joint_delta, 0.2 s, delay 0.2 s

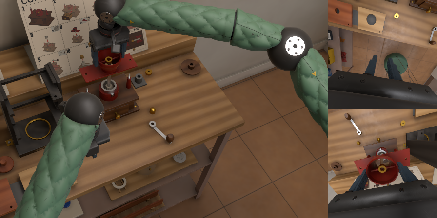R joints 116 -14 -111 51 -54 86 52, 828 349 1054, 0 0 -100, -13 99 0, 80. L joints 133 87 -107 126 107 -110 48, 508 508 1062, 0 1 -100, 12 -99 -1, 30. Torso joints 513. Camera -17 624 2065, 49 -30 -82, -36 -93 12

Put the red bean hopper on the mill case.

R498503499506498496501490
